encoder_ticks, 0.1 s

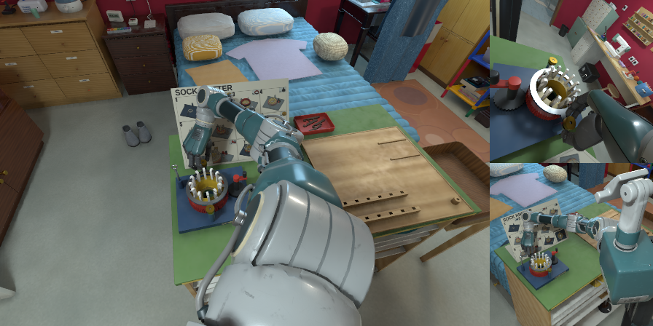R joints 19 57 -5 47 90 -96 -116, 399 -535 97, 1 0 -100, 15 99 0, 28, tips 15 25 124, 24 67 125, 6 69 125, -10 40 66, -21 39 60. Torso joints 805. Base. Head -70 50. Camera 79 -79 742, 22 -60 -77, -94 -34 0
2270,2699,1988,2580,3070,952,733,28,15,25,124,24,67,125,6,69,125,-10,40,66,-21,39,60,805,0,0,2048,1253,2617

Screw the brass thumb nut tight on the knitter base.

2270,2699,1988,2580,3070,952,733,19,15,30,124,24,62,125,6,64,125,-10,40,66,-21,39,60,805,0,0,2048,1253,2617
